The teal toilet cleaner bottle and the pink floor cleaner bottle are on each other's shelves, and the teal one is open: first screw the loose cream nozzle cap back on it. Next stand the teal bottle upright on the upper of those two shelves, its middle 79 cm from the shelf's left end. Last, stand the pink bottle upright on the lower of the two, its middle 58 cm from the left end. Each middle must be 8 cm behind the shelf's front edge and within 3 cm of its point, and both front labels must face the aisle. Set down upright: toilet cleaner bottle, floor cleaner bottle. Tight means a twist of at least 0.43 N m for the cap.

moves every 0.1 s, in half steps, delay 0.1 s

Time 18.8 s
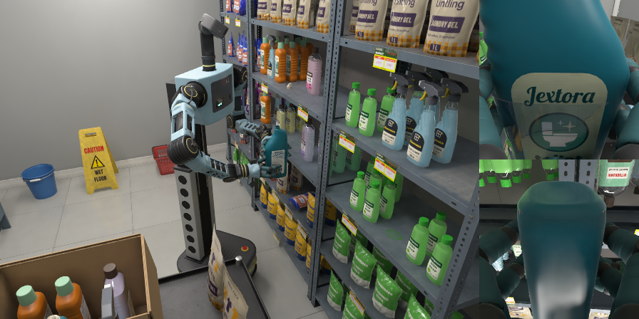C528 R537686584598500522478500598050t519468631i519534631m481533631r481467631e444635531 L537667583520500402402500480098t519557632i519443633m481444633r481556633e492674705

R497556503e501556502 L499554503e506554500
R497552503e500554500 L499550503e504554498
R497552503e500554500 L498550501e504554498
R497550503e500554500 L498548501e503554497
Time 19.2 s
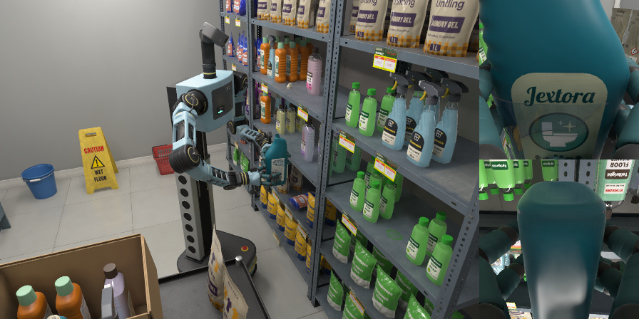C528 R537696584597500522478500597050t519468631i519534631m481533631r481467631e444645531 L537677583520500402402500480098t519557632i519443633m481444633r481556633e492683706

R497552503e500554500 L500550500e504554498
R497550503e500554500 L501550502e503554497
R497550503e500554500 L501548502e501554497
R497552503e502554499 L499550503e504554498
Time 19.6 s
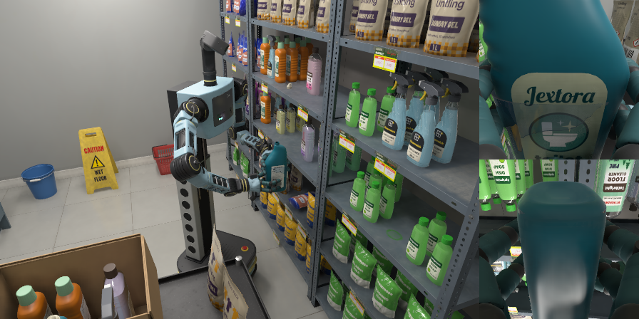C528 R537705584598500522478500598050t519468631i519534631m481533631r481467631e444654532 L537686583520500402402500480098t519557632i519443633m481444633r481556633e493691706

R497550503e500554500 L498550501e504554498
R497550503e500554500 L498548501e503554497
R499548503e500552500 L500548500e500554496
R499550503e500554500 L501550502e504554498
